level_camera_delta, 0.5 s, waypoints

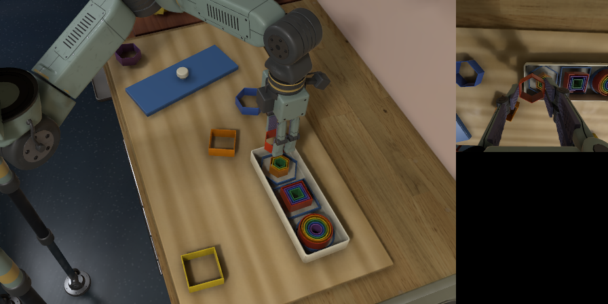R 101 726 586, -1 100 0, 37 1 -93, 45. Base. Camera 1727, 0 80 60, 100 -1 0

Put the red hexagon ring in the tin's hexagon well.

R508510473500500500496 B500500500
